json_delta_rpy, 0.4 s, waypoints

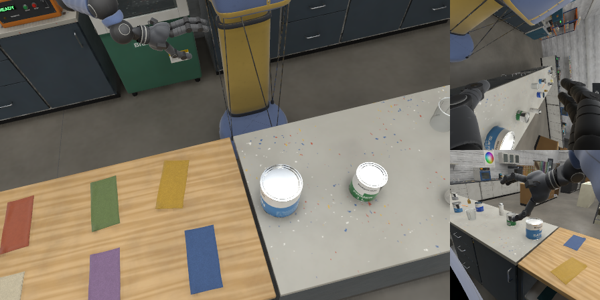R 509 -344 484, -14 87 -47, 20 49 85, 139, tips 0 -82 177, 15 80 178, -15 80 178. Camera 1514 -382 1210, -56 5 -83, 22 97 -9

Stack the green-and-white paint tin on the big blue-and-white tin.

{"arm": {"position": {"x": -1.9, "y": 14.8, "z": -9.6}, "rotation": {"roll": 2.2, "pitch": 1.5, "yaw": 1.6}, "thumb": {"thumb_x": 0.0, "thumb_y": -0.4, "thumb_z": 0.5}, "index": {"index_x": 0.0, "index_y": 0.4, "index_z": -0.1}, "middle": {"middle_x": 0.0, "middle_y": 0.4, "middle_z": -0.1}}}
